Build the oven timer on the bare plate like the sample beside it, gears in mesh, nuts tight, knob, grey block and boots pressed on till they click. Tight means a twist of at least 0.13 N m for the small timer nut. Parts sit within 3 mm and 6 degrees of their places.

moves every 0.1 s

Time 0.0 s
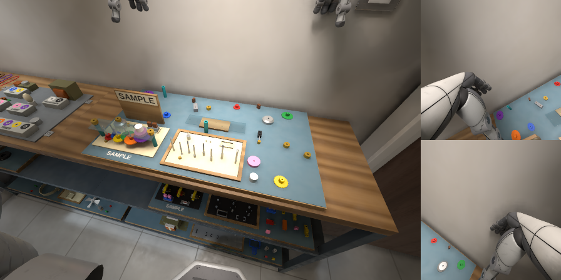C547 R570524371500600500516500599104t509490633i525612635m507613635r489613631e623514296 L454524379500600500484500401104t509510633i525388635m506387635r489387631e383519316

R500499499 L500499499
B497502499
B488509497
B476517493
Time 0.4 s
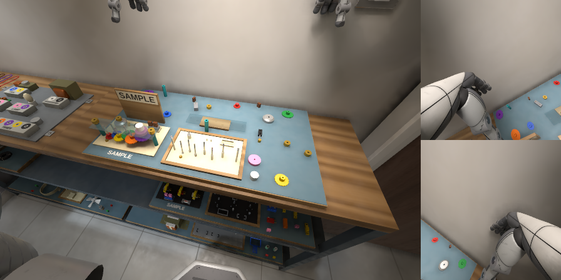C548 R569524371500600499516501599104t509490633i525612635m507613635r489613631e622514295 L454524379500600499484499401104t509510633i525388635m506387635r489387631e382519314

B465525490
B457531488
B452536487
R499500500 B450537486
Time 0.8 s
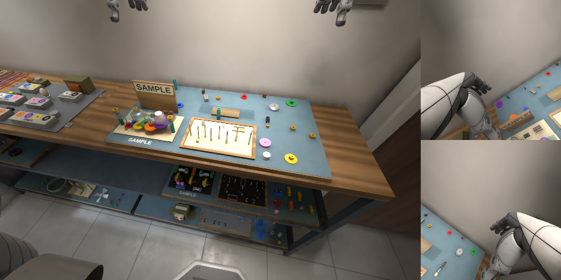C547 R569523371500600500516500599104t509490633i525612635m507613635r489613631e625514299 L454523379500600500484500401104t509510633i525388635m506387635r489387631e385519317

B452536487
B457532488
B464526490
B474519492
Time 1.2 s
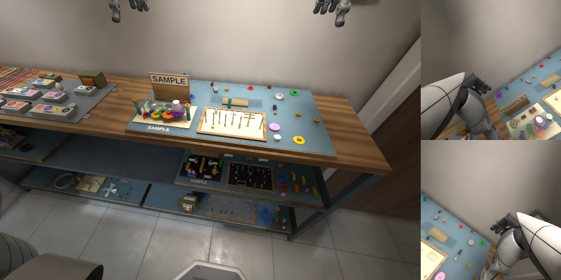C547 R570523371500600500516500599104t509490633i525612635m507613635r489613631e625514298 L454524380500600500484500401104t509510633i525388635m506387635r489387631e385519318

B485510496
hold
hold
hold
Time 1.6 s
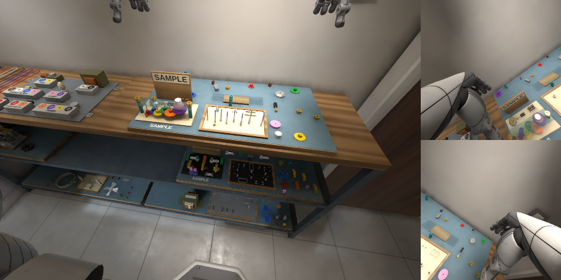C547 R570524372500600500516500599104t509490633i525612635m507613635r489613631e623515296 L454524380500600500484500401104t509510633i525388635m506387635r489387631e384519316

hold
hold
L499498496
hold
